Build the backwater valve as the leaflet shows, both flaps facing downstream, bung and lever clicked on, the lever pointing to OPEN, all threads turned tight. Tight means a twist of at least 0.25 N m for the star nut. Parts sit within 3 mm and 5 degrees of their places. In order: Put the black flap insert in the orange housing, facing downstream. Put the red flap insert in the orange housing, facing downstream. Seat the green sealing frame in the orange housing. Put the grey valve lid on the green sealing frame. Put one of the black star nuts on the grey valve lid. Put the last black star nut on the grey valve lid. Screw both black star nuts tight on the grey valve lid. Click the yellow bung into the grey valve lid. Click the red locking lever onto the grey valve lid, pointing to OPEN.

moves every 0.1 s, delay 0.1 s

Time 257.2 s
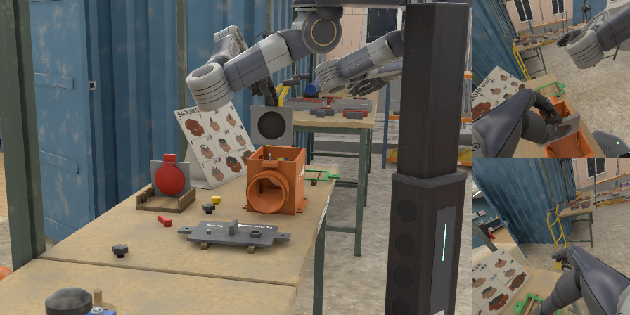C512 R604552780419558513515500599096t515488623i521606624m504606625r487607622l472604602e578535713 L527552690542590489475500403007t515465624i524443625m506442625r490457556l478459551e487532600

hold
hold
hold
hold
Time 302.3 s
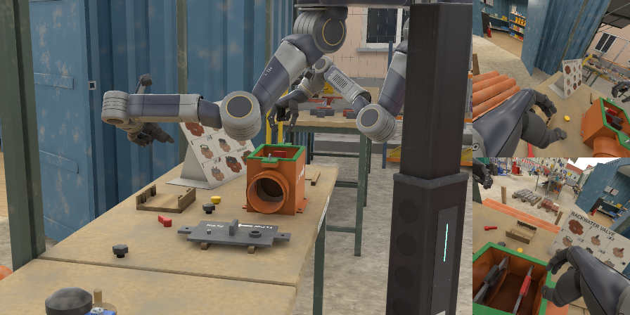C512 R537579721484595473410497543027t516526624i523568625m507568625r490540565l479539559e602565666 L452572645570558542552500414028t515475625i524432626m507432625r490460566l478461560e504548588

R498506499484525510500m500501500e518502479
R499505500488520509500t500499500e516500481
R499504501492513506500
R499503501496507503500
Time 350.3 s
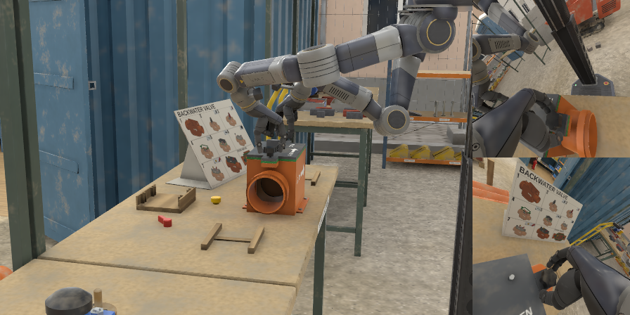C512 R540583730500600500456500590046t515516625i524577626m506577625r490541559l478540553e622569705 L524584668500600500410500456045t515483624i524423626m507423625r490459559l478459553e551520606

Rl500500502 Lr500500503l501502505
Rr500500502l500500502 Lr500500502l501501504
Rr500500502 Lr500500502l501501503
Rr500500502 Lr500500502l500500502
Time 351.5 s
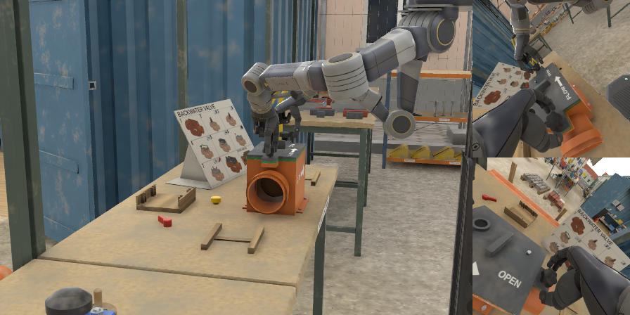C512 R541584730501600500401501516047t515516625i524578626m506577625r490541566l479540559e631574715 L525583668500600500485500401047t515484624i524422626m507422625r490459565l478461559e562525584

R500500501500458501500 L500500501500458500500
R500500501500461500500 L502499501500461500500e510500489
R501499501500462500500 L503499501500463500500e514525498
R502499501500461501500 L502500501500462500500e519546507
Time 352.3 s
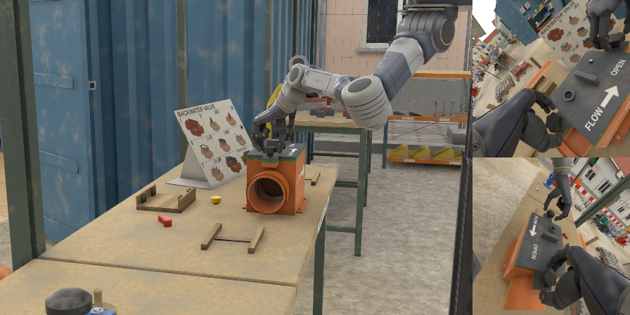C512 R541583730500600500448500415047t515516625i524578626m506577625r490541566l479540559e610567721 L525583668500600501585500448047t515484624i524422626m507422625r490459565l478461559e574539579

R502499501500481500500 L501500500499481500500
R501499500500482500500 L502500500499481500500
R500499499500481501500e493496525 L502499500500481500500
R501499500500479501500e498498542 L501500500500479500500
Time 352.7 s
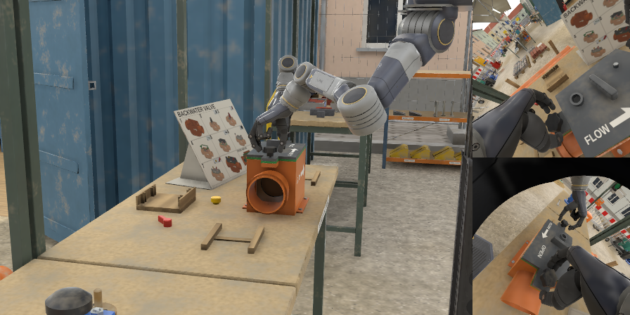C512 R540583730500600500476500403047t515516625i524578626m506577625r490541566l479540559e604564724 L525583668500600500597500476047t515484624i524422626m507422625r490459565l478461559e573544586

R502501501500478500500e498494545 L501500500499478500500
R502500501499478499500e494488540 L502500501499478500500
R502500500500478499500e492485535 L501499501500477500500e488499521
R501500499500474500500t500505500i500494500m500495500e489480533 L501500500500474500500t500495500i500506500m499505500
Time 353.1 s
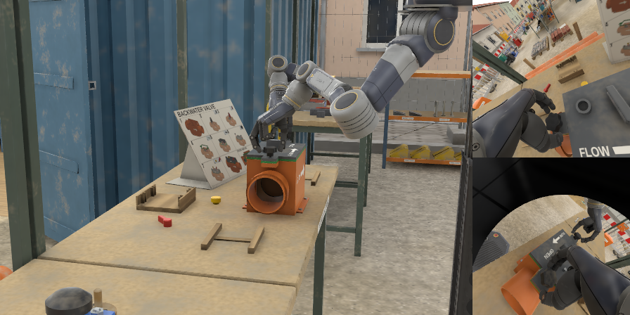C512 R541583731500600500514500401047t515516625i524578626m506577625r490541566l479540559e602559746 L525583668500600500599500514047t515484624i524422626m507422625r490459565l478461559e569548597

R501500498500467501500e483472535 L501499499500468500500
R501499499500463500500t500505500i500494500m500495500e478463534 L501500500500463500500t500495500i500506500m500505500
R502500501500472500500t500505500i500494500m500495500e482469523 L501500500499471500500t500496500i500507500m500505500
R502500501499488500500t500505500i500494500m500495500 L501500500499487500500t500496500i500506500m500505500
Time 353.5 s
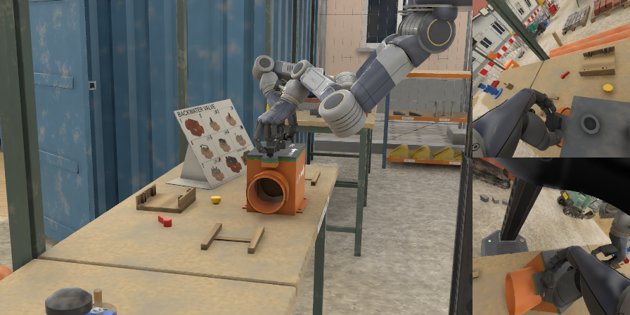C512 R540583730500600501556501417036t515521625i524572626m506572625r490541566l479540559e596549758 L525583668500600500583500556036t515479624i524429626m506428625r490459565l478461559e566550608

Rt500505500i500498500m500499500e497493505 Lt500496500i500507500m500505500
Rt500505499i500499499m500500499 L502499499t500499500i500502500m500501500
Ri500495499m500497499e498495504 L502499500500501500500t500493499i499504499m500503499
Rt501510498i499491498m500493498r500500498l500500498 Lt501487497i499507498m500506498r500500497l501500497
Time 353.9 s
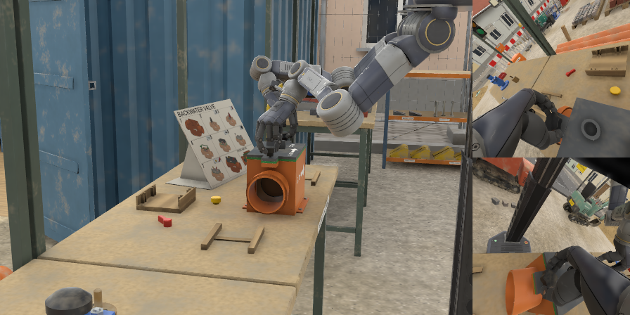C512 R540584730500600499560500420032t515524625i524571626m506571625r490541566l479540559e595545761 L524583668500600500579500561032t515478625i524433626m506430626r490459565l478461559e566550611

R502499500501514500500t501515496i499489497m500490497r500500497e508499513 L502499500500514500500t501483496i499509497m500508497
R502499500501537500500t501516496l500500497e526510520 L501499500500536500500r500500497e506494464
R502499500500551500500i499490498r500500497 L501499500500549500500t500483496i499510497m499509497r500500497l501499497
R501499500499555500500t503515496r500500497l501501498 L501499500500552500500e514486448
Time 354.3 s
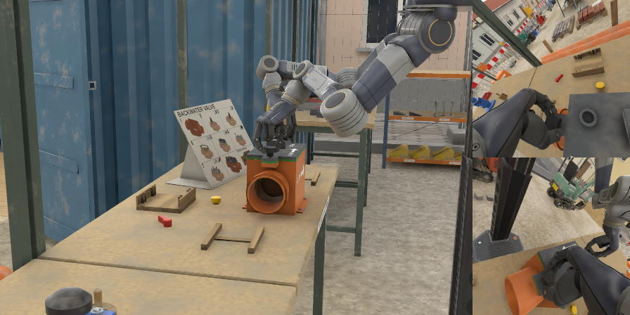C512 R541584730500600501528501404029t513525624i524568625m507570625r490540563l479540557e600546767 L525584668500600499596500529029t516476625i524434626m507431625r490459562l479461557e567549604

R500499500500555500500t504515496l501501498 L501499499501553500500r500500497
R500499500500555500500r500500497l501501498 L501499499501553500500r500499497l500500498e512475455
R500499501500553501500 L501499499501550500500
R501499501500548501500r500501497l500500498 L500499499501546500500r500499497l500500498
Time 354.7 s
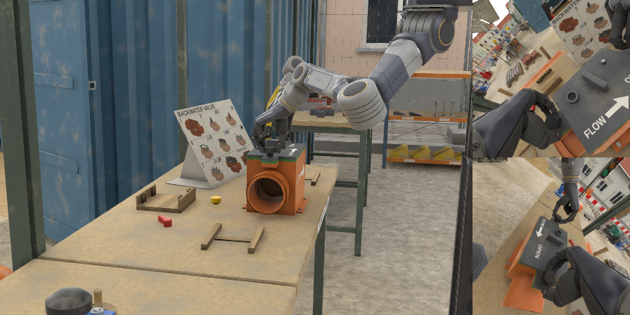C512 R541584730501600500448500414029t515525624i525569626m507570625r490540560l479541554e619560764 L525584668501600499587499451029t516476625i524434625m506431625r490459559l479460554e573541583

R501499501500544500500 L500499499500543500500
R501499501500542500500t502512497i498491498m499492498r500501498l500500498 L499499499500540500500
R501499501501541500500t502511498i498492498m499493498r500501498l500501498 L499499499501539500500r500499499l500499499
R501499502501541500500t502510498 L498499499501540500500
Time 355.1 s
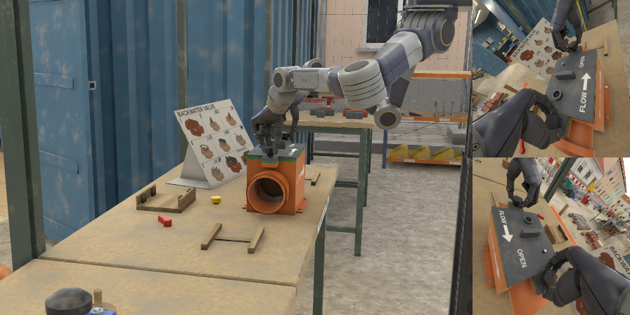C512 R541584730500600499406500465030t516525624i525569626m507570625r490541557l479541552e630570752 L525584668501600499540498409029t516476625i524434625m506431625r490458557l479460552e571529576

R501499502500543500500t501512498i498491498r499501499 L498499500501542500500
R501500502500545500500t501514497m500492498r499501499 L498498500501544500500e480499525
R501500502501549499500t501515496i498489497m500491497 L499499500501548500500t497483496m500508498l500499499
R501500502501553499500t501512497i499492498m500494498 L498499501501551501500t497487497i498508498m500506498l500499500
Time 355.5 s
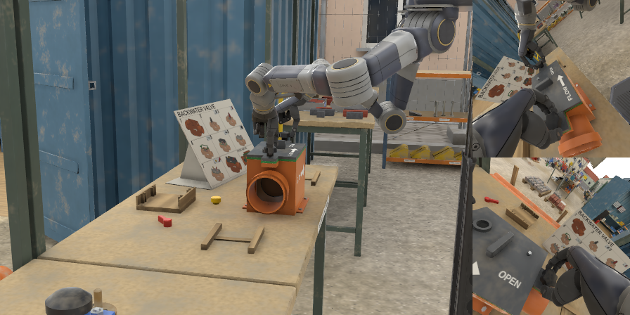C512 R541584730500600499409500541030t516525624i524569626m507570625r490542556l478542551e629572744 L525584668500600500467500406029t517476625i525433626m506431625r490458556l478459551e562528586

R501500502501555499500t500504499i500497499m499498499 L498498502500552500500t499496499i499503499m500502499e471488547
R502499502500551500500t500499500i500501500m500501500 L499498502500549500500t500501500i500499500m500499500l500501501
R502499502500531500500t499498500i500503500m500503500 L499498502500531500500t500503500i500499500m500498500e484489532
R502499501500510500500t500497500i499504500m500504500 L500498502t499504500i500498500m500497500
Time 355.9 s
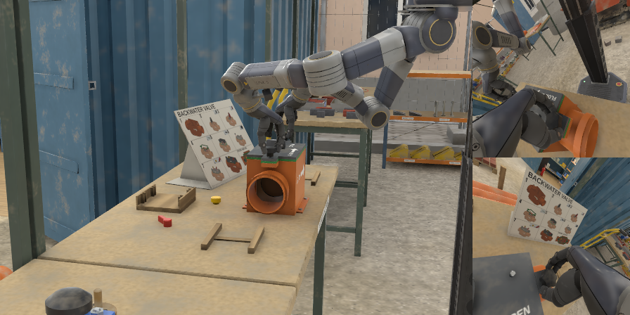C512 R540584730500600500453500588033t516522625i525570626m507571625r490543556l478542551e616568742 L525584668500600500417500444032t518477625i525431626m506430625r490458556l478459551e553524600

R502499500500502500500t501497500i500505500m500505500 Lt499505500i500498500m500496500
R501500500500496500500t500494500i500507500m500505500r500499502l500498504 L502499500500497500500t498506500i499492499m500494500r500500503l500500502
R500500500500476500500t499495500i500505500r500498506l500499503e517504509 L501500500500478500500t498504500r500501504l501501503
R501500500500456500500t499497500r500499505l501498506 L501500500500457500500i499495500r500502507
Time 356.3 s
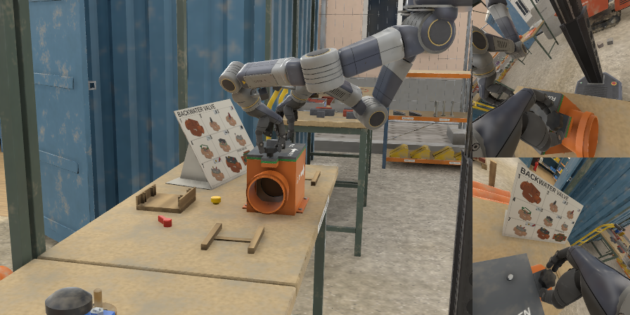C512 R540584730500600500450500586044t516517625i524576626m507576625r490542557l478541553e614568741 L524584668500600500419500442043t517483625i524425626m506424626r490458558l478459553e552523603

R503500500500448500500t499500500i499500500r500499503l501499504 L502499500500449500500i500499500l501502503e526512456
R503499499500447500500r500499505l500500503 L503498500500449500500t499500500r500500503l501502503
R501498499500450501500r500499505l500500502 L502499500500452500500i500501500r500500502e524504467
R500499500499454501500 L501500501500456500500r500500502l500500502
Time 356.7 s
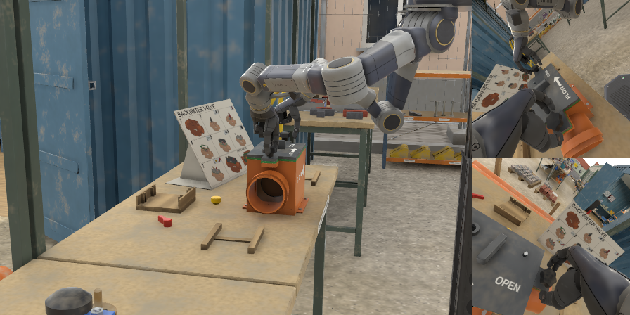C512 R541583730500600500402500518046t515516625i523577626m507577625r490540564l478540558e631572745 L525583668500600499490499401046t515484625i524422625m506423626r490459564l479462557e565528582

R500500501499457500500l501500501 L500500501500458500500
R500500502500458501500l501500501e495492522 L501500501500459500500r500500502e517513489
R501500501500458501500 L502499501500459500500l500499501e519530499
R502500500500457500500 L501499501500459501500
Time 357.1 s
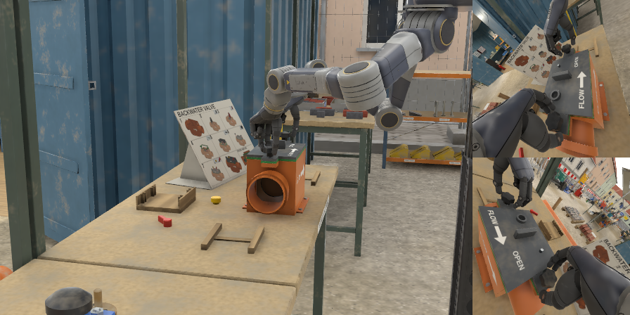C512 R540584730500600500408500461046t515516625i523577626m507577625r490540566l479539559e631570750 L525584668501600499544499410046t515484625i524423626m506423626r490459566l478462558e571529576

R502499500500457500500 L500499500500458501500l500499501
R501499500499455500500 L500500500500455500500
R501500500499450500500 L500500499500451500500
R501499500500447500500 L500500499499448500500
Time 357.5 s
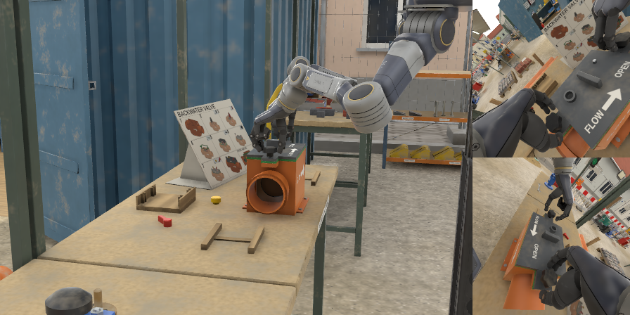C512 R541584730500600500454500411046t515516625i523577626m507577625r490540566l479539559e622563762 L525583668500600501590500456046t515484625i524423626m506423626r490459566l478461559e575542581

R501499500500446500500 L501500500499447500500e482515547
R501499500499446500500t500505500i500494500m500495500 L501501499499447500500t500495500i500505500m500505500e477505549
R501499499499446500500e456463496 L501500499499447500500
R501499499500456501500t500505500i500494500m500495500e465466496 L502500499498457499500t500495500i500506500m500505500
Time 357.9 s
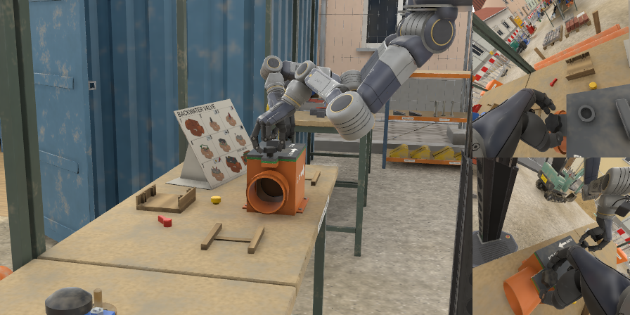C512 R541584731501600500544500410039t515519625i523573626m507574625r490540566l479539559e598544767 L524583668499600502590500544039t515481625i524426626m506426626r490459566l478461559e568551605

R501499499500478501500t500505500i500494500m500495500 L503501499498478499500t500495500i500506500m500505500
Rt500505500i500494500m500495500 L503500499t500495500i500506500m500505500
Rt500505500i500498500m499500500 Lt500495500i500506500m500505500
Rt500503499i500497499m500499499 Lt500499500i500501500m500501500
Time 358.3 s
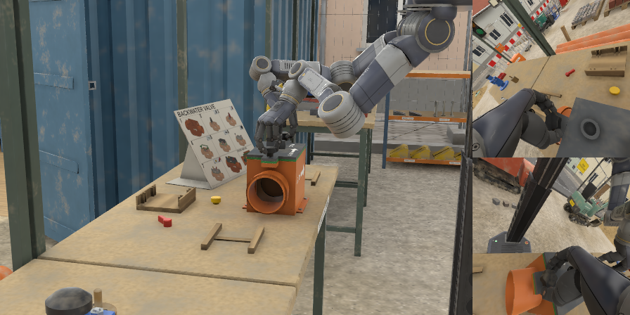C512 R541584730500600500561500421032t515523625i524570626m507570626r490540566l479539559e594540766 L524583668500600500580500561031t516477625i524432626m506430626r490459566l478461559e567551611

R501500501500511500500t501510497i500494498m500496498r500501498l500500499 L501500500500510500500t500493498i499504499m500504498r500500499
R502500500500532500500t501515496i499491498m500492498r500500497l500500497 L501500500500531500500t500487497i499506498m500507497r500500497l501500498
R502500500500549500500t502516496i499490497m499491497e538527512 L502499499500547500500t500483496i499508498m500508497e510493454
R502499500500554500500r500500497 L502499499500552500500t500483496r500500497l501499497
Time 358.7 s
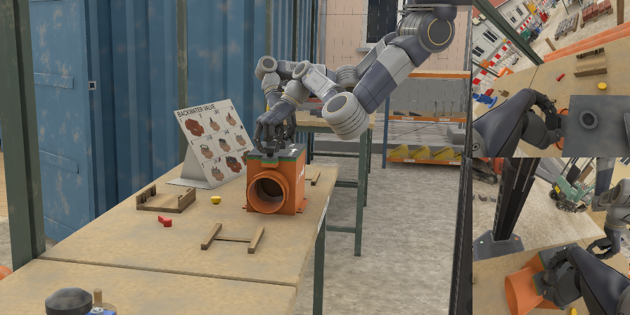C512 R541584730500600500532500405030t514525624i524569626m507570625r490540564l479540557e600544768 L524584668500600500594500533029t516477625i524433625m506431625r490459565l479461558e568551606

R501499500500554500500r500500497l501501498 L501499499500553500500t500483496i499508498m500508498r500500497e514483451
R500499500500554500500t504515497m500492498l501501498 L500499499500553500500l500500498
R500499501500553500500r500500497l501501498 L500499499500551500500t499483496r500500497l500500498e506471462
R500499501500548500500i498491498l500500498 L500500499501547500500
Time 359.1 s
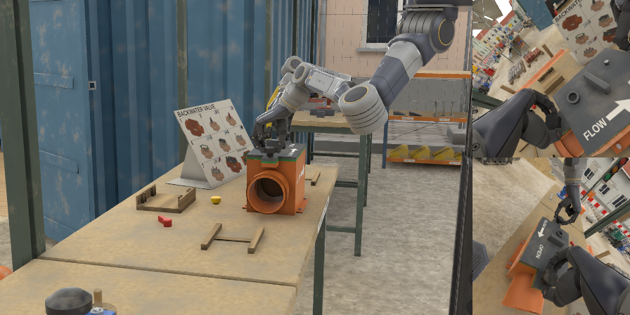C512 R541584730500600500443500418030t515525624i524569625m506570625r490540561l479540554e623561766 L525584668500600499584499446029t517476625i524433625m506431625r490460561l479460555e574540581

R501499501500544500500 L500500499501543500500r500500497l500499498
R501499501501542500500t502512497m500493498r500501497l500500498 L499499499500541500500
R500499501501541500500t501509498i499492498m500494498l500501498 L498499499500539500500r500499497l500499498
R500499501500542500500 L498499499501540500500
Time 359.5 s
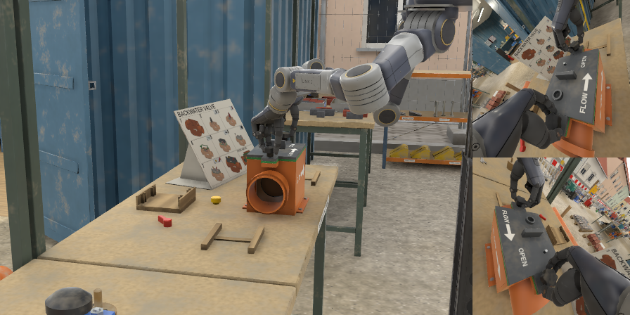C512 R541584730500600500407500462030t516525624i524570625m507570625r490540558l478540552e630567757 L525584668500600499543499410029t517476625i524433625m506432625r490460559l479459553e572531576

R501499502500544500500r500501499l500501499 L498499500501543500500
R501499502501546500500e491502489 L498499500501545500500t497483495r499499499l500499498
R501499502501550500500t501511497r500502499 L498499500500548500500
R501500502500553500500t501509498i499493499r500501499 L498499501500551500500t497487497i499506499m500506498l500500499
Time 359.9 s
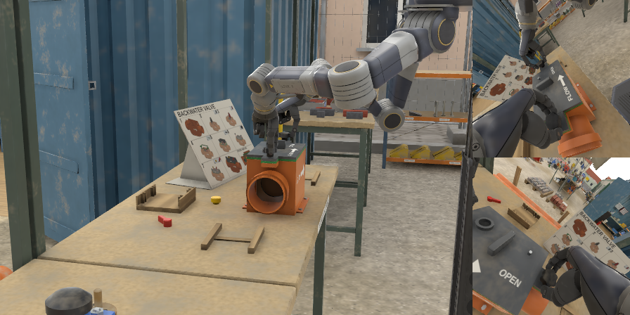C512 R541584730500600500404500529030t516525624i524570625m507570625r490541557l478542551e631571749 L525584668500600500478500402028t518475625i524433626m506431626r490458557l478458551e566529582

R501499502500555500500t500503499i499497499m500498499r499500500 L498499502500553500500t499495499i499503499m500503499r501500500l500501501e469485547
R501499502500552499500t500499500i500501500m500501500r500499501 L498498502501551500500t500501500i500500499m500500499
R501499502500533500500t499498500i500502500m500503500 L499498503501533500500t500503500i500499500m500499500
R502499501500512500500t500498500i500504500m500504500 Lt498504500i500498500m500498500
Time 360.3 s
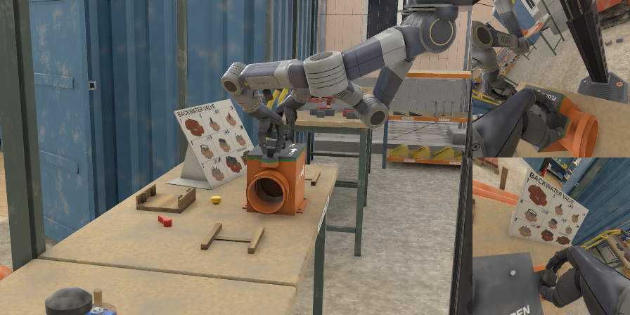C512 R540584730500600500452500588033t516522624i524570625m507571625r490542557l478542551e615567745 L525584668500600500418500443031t520476625i525430625m506430625r491458557l478459552e554525600

Rt501497500i500505500m500505500 L501498502t498504500i499498500m500496500
R502500500500498500500t500494500i500506500m500505500r500499503l500499501 L501499501499498500500t498507500i499492500m500493500r499501502l501501503
R501500500500479500500r500499506l501498505e514504510 L501500500499480500500t498505500r499502506l500501503e507503484
R501500500500457500500t499497500l500499504 L501500500500459500500t498503500i500495500
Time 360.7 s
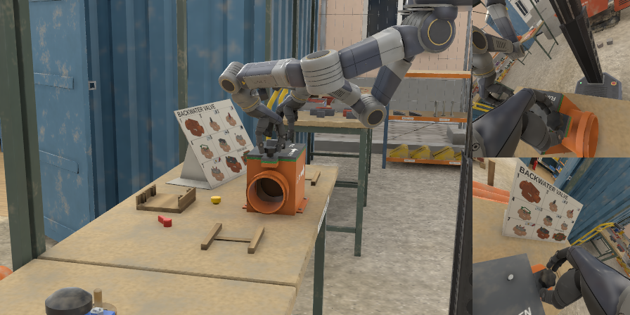C512 R541584730500600500451500587044t516518624i524576625m507577625r490541558l478541552e613566744 L524584668500600500418500442043t517483625i524425626m506425625r490459558l478459553e552524603

R502500500500447500500l501498504 L502499499500450500500i500499500l501502503e526513456
R503499499500446501500r500500502l501498503 L503498499500448501500r500500502l501502503
R502498499500449501500r500500502l501499503 L502498500500450501500i500501500r500500502l501501503e526506465
R500499500500451501500r500500502 L501499501501453500500r500500502
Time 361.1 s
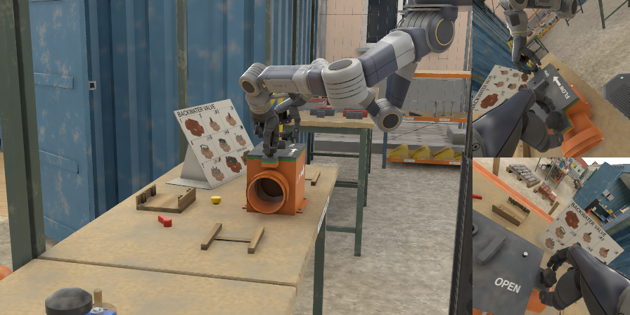C512 R541584730501600500404501528047t515516624i524577625m507578625r490540563l479538557e629571748 L525584668499600499480499402047t516484625i524422626m506423625r490460563l479462557e563529585

R499500501500453501500r500500502e503493521 L501500501501455500500r500500502l500500502e523516484
R500500502499454500500l500500501 L501500502500456500500r500500502e527537498
R501500501499454500500l500500501 L501499501500456500500l500500501e525541508
R502499501499454500500 L501499500500454500500l500499501
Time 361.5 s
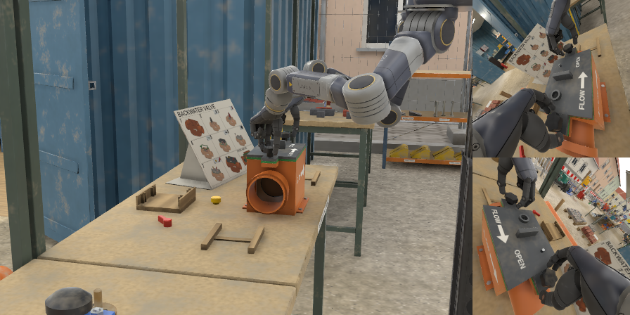C512 R540584730500600501410501457047t515516624i524577625m507578625r490540566l479539559e631568756 L525584668500600500547500412047t516484625i524423626m506423625r490460566l479462559e574537578

R502499501500453500500 L501499500500453500500
R501499500500450500500 L500500500500452500500
R500499500499447500500 L500501499499449500500
R500499500499446500500 L500501499499447500500e486517544
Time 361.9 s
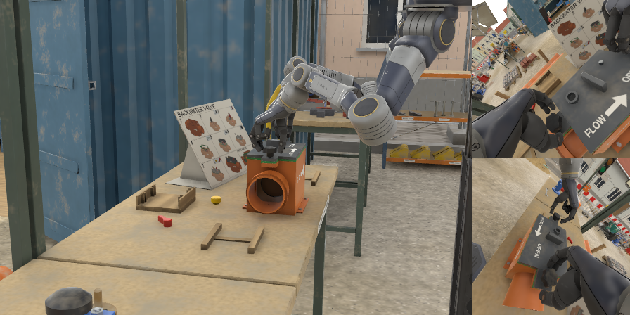C512 R541584730500600501463501407047t515516624i524577625m507578625r490540566l479539559e621558768 L525583668500600501594500465047t516484625i524423626m506423625r490460566l478461560e580550586

R501499500499446500500t500504500i499496500m499497500 L501501499499447500500t499496500i500505500m500504500
R501499499500446500500t500505500i499495500m499495500 L502501499499447499500t499495500i500506500m500505500e480504551
R501499499500449501500t500505500i500495500m500495500 L503501499499449499500t500495500i500506500m500505500
R501499499500467501500t500505500i500495500m500495500 L503500499498467500500t500495500i500506500m500505500
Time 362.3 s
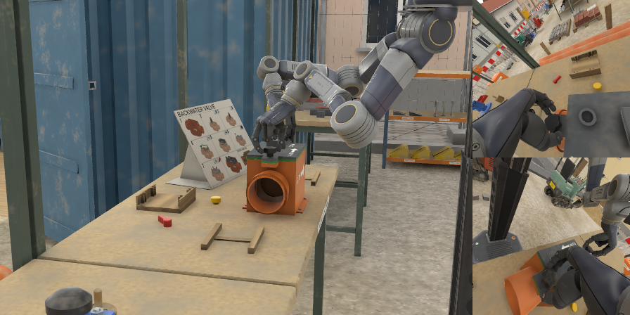C512 R540584731500600500544500410039t515519624i523573625m506574625r490540566l479539559e601544770 L524584668500600502590500543039t515481625i524428626m506427625r490460566l478461560e574556605

R502499499500488500500t500504500i500495500m500495500 L503500499498488499500t500495500i500507500m500505500
Rt500504500i500495500m500495500 L502499499t500495500i500506500m500505500
Rt500504500i500500499m500501500 Lt500499499i500502499m500501499
Rt500505499i500498499m500498499 Lt500493498i499504498m500503498r500500499l501500499
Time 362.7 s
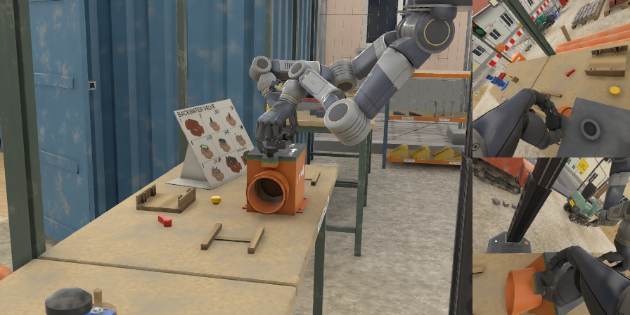C512 R541584730500600500561500420032t515523625i524570626m506570626r490540566l479539559e594539767 L524584668500600500580500561032t515478625i524433626m506430626r490460566l478461560e571556614

R501500500500503500500t501511497i499495498m500496498r500500498l500501498 L502500500500503500500t500487497i498507498m500506498r500500497l501500497
R502500500500521500500t501516496i499491499m500492498r500500497l501500497 L502499500500520500500t501483496i498509498m500508498e504499480
R502500500500542501500l501500497 L501499499500541500500r500500497l501500497
R502499499500552501500t502514497m500491498r500500497l501500497e542529511 L502499499500551500500r500500497l500500497e516497453
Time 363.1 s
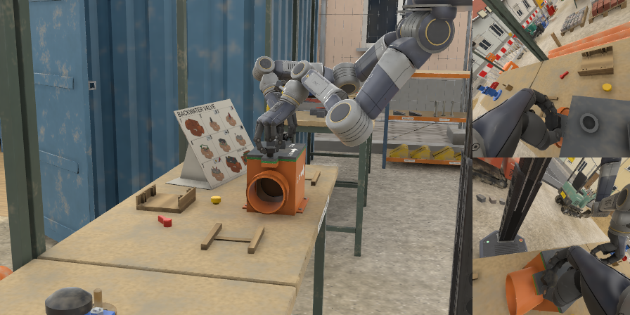C512 R541584731500600500541500409030t514525624i524569625m506571625r490540564l479539557e597542768 L524584668500600500591500542029t515477624i524434625m506431625r490460563l479461557e572556611

R501499499500554500500i499492498r500500497 L502499499500552500500
R500500500500555500500l500500498 L501499499500553500500r500500497l500500498e514486455
R500500500500554500500r500500497l500500498 L500499499501553500500t499484497r500499497l500499498
R501500501500551500500 L500499499501550500500
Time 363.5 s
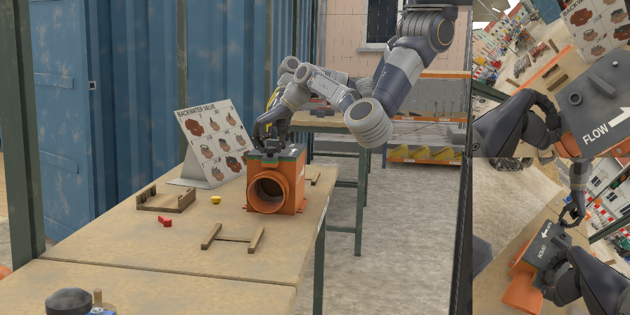C512 R541584730500600500460500408030t515525624i524569625m507570625r491540561l479539554e617555770 L525584668500600499593499463029t516477624i524433626m506431625r490460560l479461554e579553590

R501500501500549500500 L500500499501547500500t499484496i499508498r500499498l500499498e492470474
R500500501500547500500r499501498l500501498 L499500499500545500500
R500499501500546500500 L499499499500544500500t499484496r500499498l500499498
R501499501501546499500t502510498i499493499m499493498 L498499499501545500500
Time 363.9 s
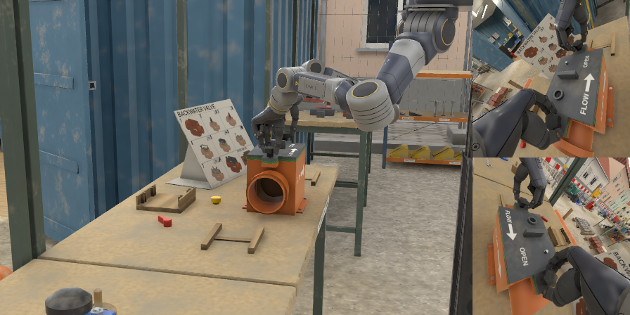C512 R541584730500600499409499459030t515525624i524569625m507570626r490541558l479540552e630567759 L525584668500600499546499411029t516476624i524434626m507431625r490459558l478459552e576541579

R501500502501547499500i499494499m499494498r500501499l500501499 L498499500501546500500
R501500502500549500500t502511497i498493498m499493497e490503486 L498499500500547500500t498484496r499498499
R501500502500552500500t501510498m500494498r500501499 L498499501500550500500
R501500502501554499500t500508498i499494499m500495498l500501500 L498499501500552500500t497488497i499506498m500506498r500499500
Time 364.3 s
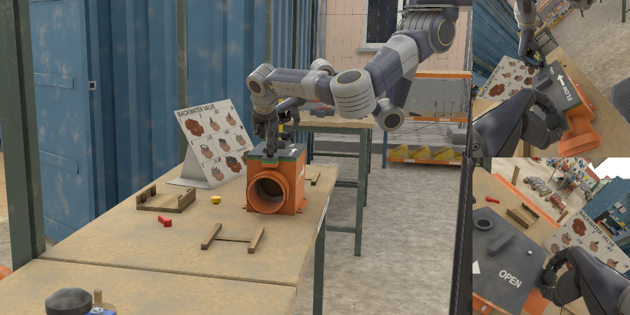C512 R541584730500600499405500531030t516525624i524570625m506570625r490541557l478541551e631571750 L525584668500600499477499403029t517476624i524433626m507431625r490458556l478459551e567535584

R501499502501555499500t500503500i500498500m500498500l500500501 L498499501501553500500t499496499i500502499m500502499r500501500e468481544
R501499502501551500500t499499500i501501500m500501500l500499500 L498499502501549500500t500501500i500499500m500499500
R501499502500531500500t499498500i500502500m500503500r500499500l500499500 L499498503500530500500t500503500i500499500m500498500r500501500
R502499501500510500500t500498500i500504500m500504500 L501498502499511500500t499504500i499498500m500497500
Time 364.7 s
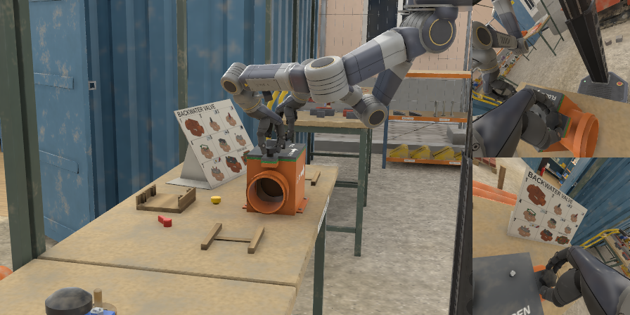C512 R540584730500600500453500588033t516522625i524570625m506571625r490542557l478541551e615567745 L525584668500600501418500443032t518477624i525430626m507430625r490458556l478459551e555528601

R502500501t501497500i500505500m500505500 Lt499505500i499498500m500496500
R502500500500496500500t500494500i500506500m500505500r500499502l501499503 L502499501500497500500t499506500i499492500m500494500r500501504l500501504
R501500500500477500500r500499506e516504510 L501500500500478500500t498504500l500501503
R501500500500456500500t499497500r500500505l501499506 L501500500499457500500i500495500r500501507l501502506e520514464
